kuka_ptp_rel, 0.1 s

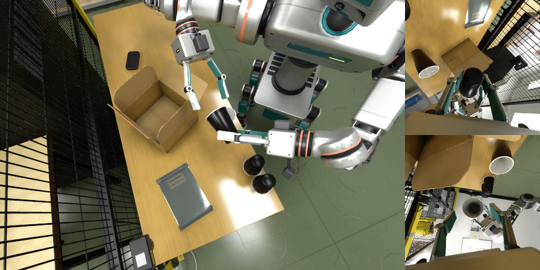R joints -40 97 108 130 -90 67 148, 596 -264 251, 57 61 -55, -81 51 -29, 94. L joints 96 -7 -30 90 -142 97 77, 663 -178 214, 7 -91 -41, 61 -29 74, 52. Torso joints 80. Camera 881 -150 721, -34 -18 -92, -41 91 -3

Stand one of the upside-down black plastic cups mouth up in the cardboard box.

L: GRIP(51.8)
